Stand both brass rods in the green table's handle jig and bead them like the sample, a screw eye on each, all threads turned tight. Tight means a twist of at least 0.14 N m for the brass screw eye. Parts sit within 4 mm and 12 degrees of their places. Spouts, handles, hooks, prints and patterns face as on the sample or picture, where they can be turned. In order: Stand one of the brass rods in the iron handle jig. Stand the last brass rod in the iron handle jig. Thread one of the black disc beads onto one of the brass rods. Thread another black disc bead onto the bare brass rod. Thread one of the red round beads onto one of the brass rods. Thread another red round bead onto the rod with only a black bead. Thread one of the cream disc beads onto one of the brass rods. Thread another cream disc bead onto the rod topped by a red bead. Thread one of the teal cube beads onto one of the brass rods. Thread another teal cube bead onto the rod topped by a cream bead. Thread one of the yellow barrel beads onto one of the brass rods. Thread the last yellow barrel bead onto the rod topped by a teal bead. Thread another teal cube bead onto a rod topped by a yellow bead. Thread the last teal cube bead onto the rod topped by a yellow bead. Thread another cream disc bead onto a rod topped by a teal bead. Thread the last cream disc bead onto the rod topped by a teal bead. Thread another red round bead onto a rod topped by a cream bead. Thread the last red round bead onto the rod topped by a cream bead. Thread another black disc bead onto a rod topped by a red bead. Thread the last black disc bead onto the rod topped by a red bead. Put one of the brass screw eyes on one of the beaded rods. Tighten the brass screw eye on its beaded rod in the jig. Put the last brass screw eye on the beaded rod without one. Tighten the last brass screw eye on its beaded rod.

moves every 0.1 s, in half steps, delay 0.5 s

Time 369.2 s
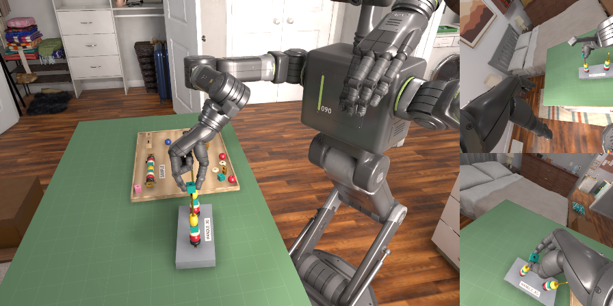C530 R478610400506595470402500480006t515531624i516560625m507545563r490543556l478542551e478575496 L559553386500600500577500564096t515512623i521394624m504394625r487393622l472396602e636544367

hold
hold
R500498506
R500498508
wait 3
R500514502t502513497i501489497
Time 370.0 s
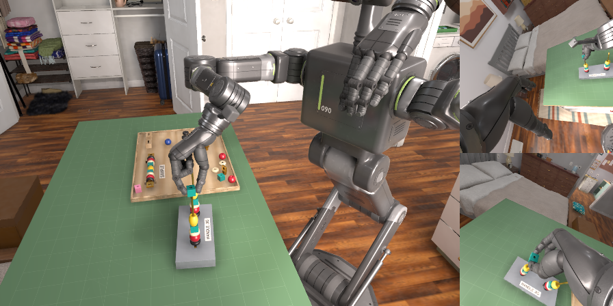C530 R478612400506595470402500480006t515531624i516560625m507545563r490543556l478542551e478575496 L559553386500600500577500564096t515512623i521394624m504394625r487393622l472396602e636544367

R500532502
R500550504
R500554504
R500550502
R500540502
R500524502
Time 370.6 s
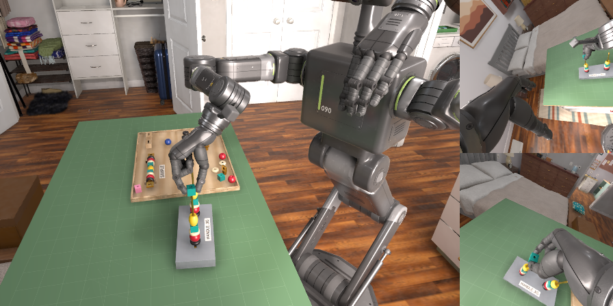C530 R478613401506595469402500480006t515531624i515560626m507545563r490543556l478542551e477576497 L559553386500600500577500564096t515512623i521394624m504394625r487393622l472396602e636544367

R502508502500500500500
hold
Ri502487496
hold
Rt500506498i501493498
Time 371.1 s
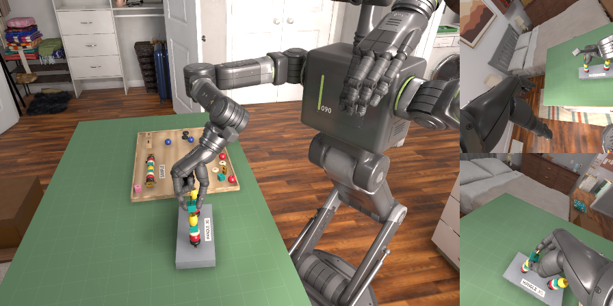C530 R478625401506595470402500480006t516532624i515561626m507545563r490543556l478542551e477583497 L559553386500600500577500564096t515512623i521394624m504394625r487393622l472396602e636544367

R498500504t500501500i500501500
R498502504t500499500
R500504504t500499500i500501500
R500504502t500498500i500502500
R500504502t500497500i499503500
R500488506t500493500i500507500m500498503r500498504l500499503e498488504
R497460516t500495500i500505499m500499503r500499503e494472514
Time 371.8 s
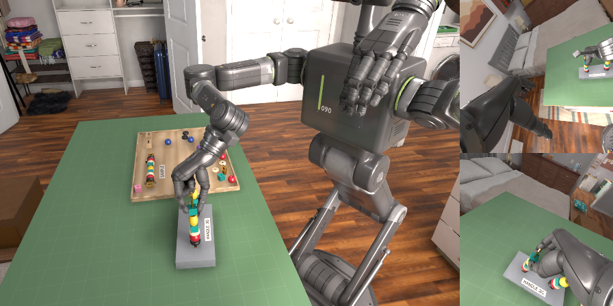C530 R478626401506595470402500480007t516532625i515562626m507545563r490543556l478542551e477583497 L559553386500600500577500564096t515512623i521394624m504394625r487393622l472396602e636544367

R497426522500498500500m500499507r500498506l501498506
R499402524500496500500m500499507r500499505
R509408528500486500500i500499500m500500506r500500504l500500503
R523438539500474500500i500499500m500500504r500500502l500500502
R530474549500464500500r500500502l500500502
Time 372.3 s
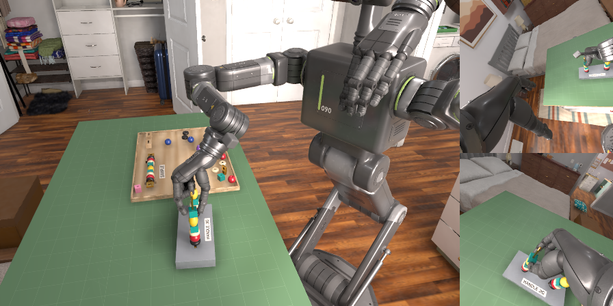C530 R478627401506595470402500480013t516527625i515567626m507545563r490542557l478541552e477583497 L559553386500600500577500564096t515512623i521394624m504394625r487393622l472396602e636544367

R534492555500458500500e484498572
R534498555500458500500
R534498553500458500500r500499501
R532500551500458498500
R530502551500458498500
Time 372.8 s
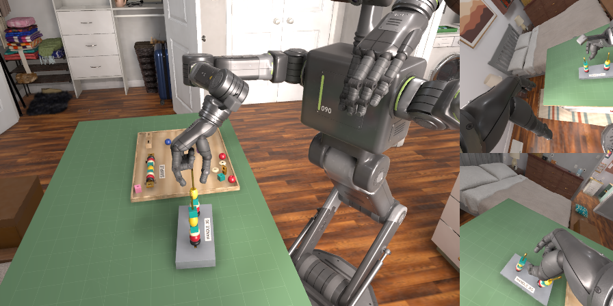C530 R480609407509595470404500472017t516524625i515569625m507543573r490541564l478540558e475575504 L559553386500600500577500564096t515512623i521394624m504394625r487393622l472396602e636544367

R524508553500460498500
R518514553500460500500
R510522552500458500500
R504528550500458500500
R500532550502458498500
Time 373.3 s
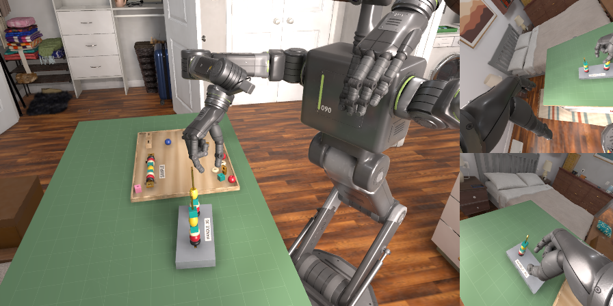C530 R489608419518595475419499441017t516524625i515569625m507543574r490540566l478539559e472576520 L559553386500600500577500564096t515512623i521394624m504394625r487393622l472396602e636544367

R498534550502458498500
R496536550500458500500
R494536550500458500500
R496538552500458500500
R496536550500458500500
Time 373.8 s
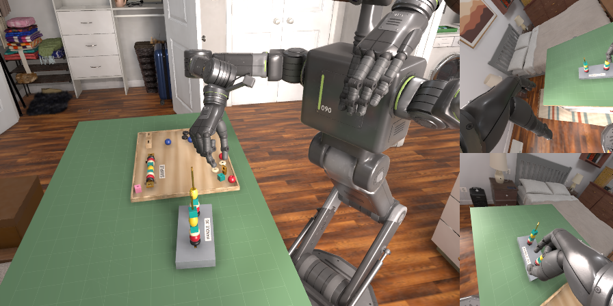C530 R493613432525595483444500417017t516524625i515569625m507543574r490540566l478539559e473580536 L559553386500600500577500564096t515512623i521394624m504394625r487393622l472396602e636544367

R496536550500460500500
R496536548500460500500e511510532
R498536550500458500500e509508526
R498536548500458500500e507508520
R496536548500458500500
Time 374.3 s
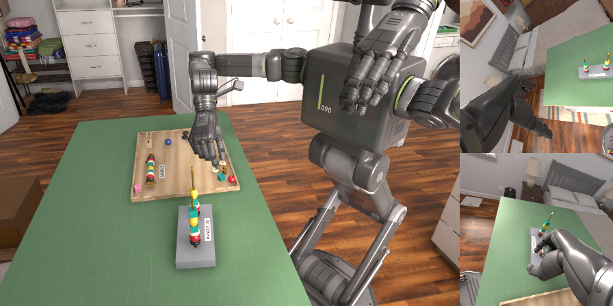C530 R493621444530595493476500403017t516524625i515569625m507543574r490540566l478539559e476585549 L559553386500600500577500564096t515512623i521394624m504394625r487393622l472396602e636544367

R496536550500458500500
R496538550500458500500
R498538550500458500500
R498538550500458500500
R498538550500460500500
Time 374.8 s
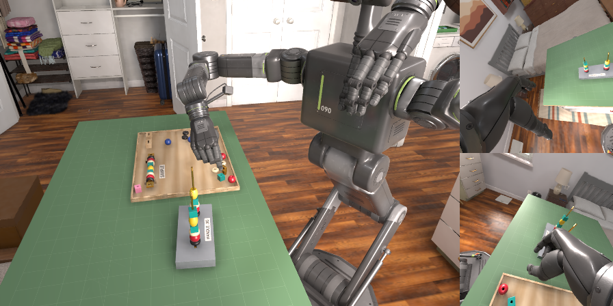C530 R493630456531595503509500400017t516524625i515569625m507543574r490540566l478539559e478587556 L559553386500600500577500564096t515512623i521394624m504394625r487393622l472396602e636544367

R501542546502466500500
R503550542502478500500
R503544530500488500500
R501524516
R500506504
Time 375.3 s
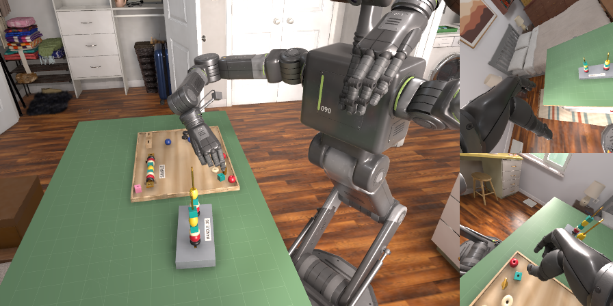C530 R492639469528595513543500410017t516524625i515569625m507543574r490540566l478539559e480591559 L559553386500600500577500564096t515512623i521394624m504394625r487393622l472396602e636544367

hold
hold
hold
hold
R500498498
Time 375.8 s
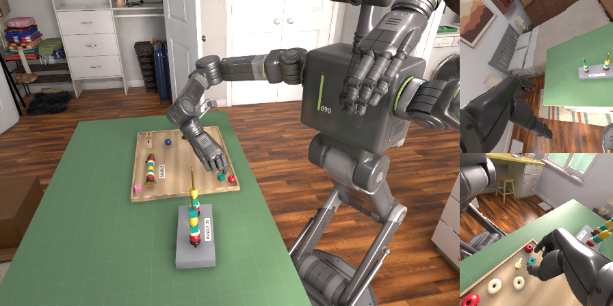C530 R492649477526595517558500418017t516524625i515569625m507543574r490540566l478539559e481593561 L559553386500600500577500564096t515512623i521394624m504394625r487393622l472396602e636544367

R500498496
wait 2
R500500500
hold
R500506500500502500500
R498514500500506500500
R498524500502508500500
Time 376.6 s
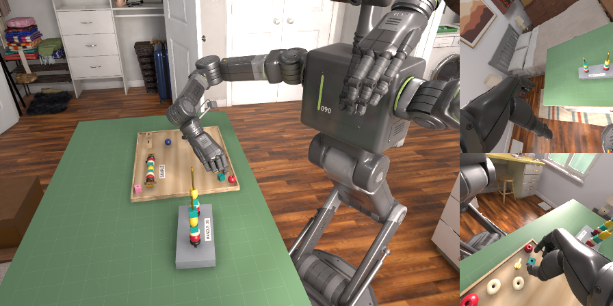C530 R492649477525595517558500418017t516524625i515569625m507543574r490540566l478539559e481593560 L559553386500600500577500564096t515512623i521394624m504394625r487393622l472396602e636544367

R498530502
R500528500
R500522500
R500512500
R500506500
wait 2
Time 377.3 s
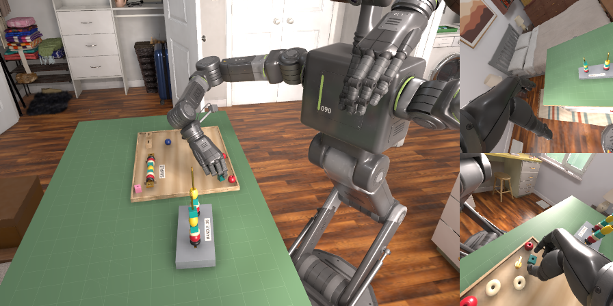C530 R492653477526595517554500416017t516524625i515569625m507543574r490540566l478539559e481594561 L559553386500600500577500564096t515512623i521394624m504394625r487393622l472396602e636544367

hold
Rt500506500i500495500
hold
Rt499506500i500495500
Rt499505500i500495500
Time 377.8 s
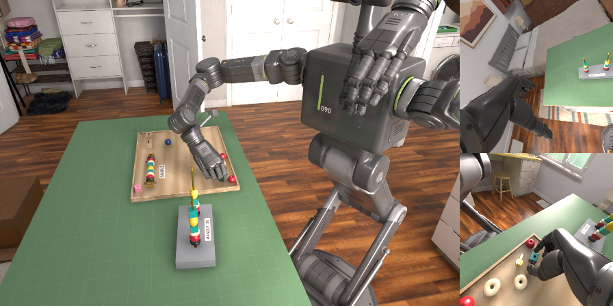C530 R492657477526595517554500416017t516524625i515569625m507543574r490540566l478539559e481596560 L559553386500600500577500564096t515512623i521394624m504394625r487393622l472396602e636544367

Rt499505500i500495500
Rt500501500i500498500
Rt501505498i501495498
Rt501510497i501491497m500500498r500500497l501500498
Rt501513496i502489496m500500497
Rm500500497r500500497l501500497
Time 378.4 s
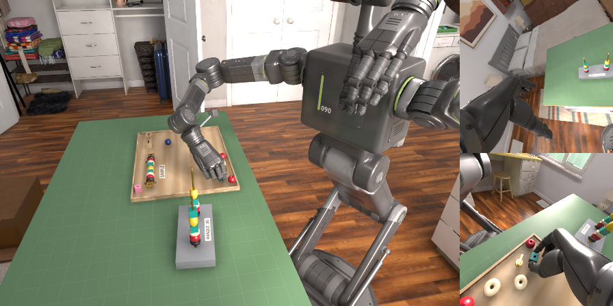C530 R492657477526595517554500416007t515531625i515563626m507543574r490540566l478539559e481596560 L559553386500600500577500564096t515512623i521394624m504394625r487393622l472396602e636544367

R500490500i502489497m500500497r500500497
R500474500m500500497r500500497l500500498e500486506
R494454492498504500500m500500497r500500497l500500498e498480504
R487438480500506500500e492478492
R477430459500512500500m500500497r500501497l500501498
R468428441500518500500
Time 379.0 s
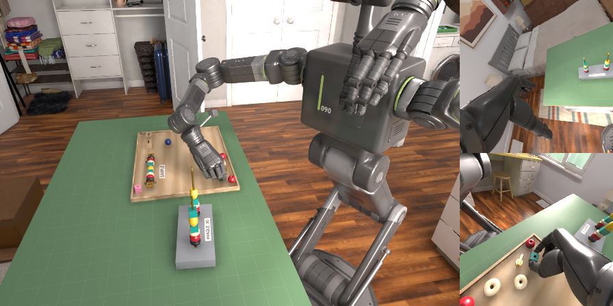C530 R492657477526595517554500416005t515533624i516562625m507543571r490540563l479539557e481596560 L559553386500600500577500564096t515512623i521394624m504394625r487393622l472396602e636544367

R460428427500522500500m500500497l500501498
R456428423500522500500m500501498r499501498l500501498
R456428423500522500500
R458428425500524500500
R458428425500524500500m500501499r500502499e482470437
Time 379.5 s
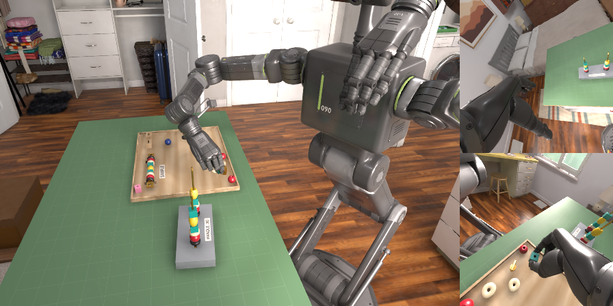C530 R490646473526595516551500414005t515533624i516562626m507543567r490540559l479540554e480592559 L559553386500600500577500564096t515512623i521394624m504394625r487393622l472396602e636544367

R458428425500524500500
R458428423500522500500
R458428423500522502500
R462434425498522502500
R468446427498520502500
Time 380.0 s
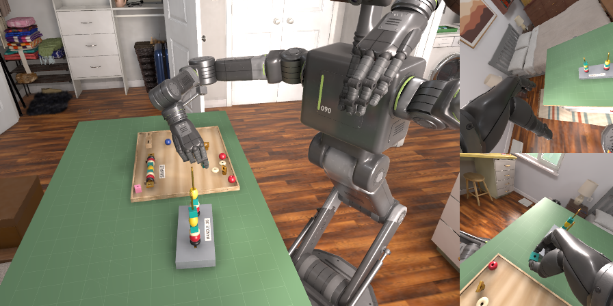C530 R480629455529595511534500406005t515533624i516562626m507544564r490541556l478541551e475589546 L559553386500600500577500564096t515512623i521394624m504394625r487393622l472396602e636544367

R484466435498514500500
R506488448500508500500
R517500467
R515502484
hold
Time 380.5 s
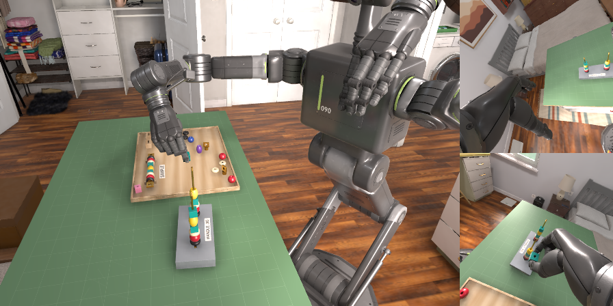C530 R470612437531595505516501401006t515533624i516562626m507545563r490543556l478541551e472581529 L559553386500600500577500564096t515512623i521394624m504394625r487393622l472396602e636544367

hold
hold
hold
hold
R500498504
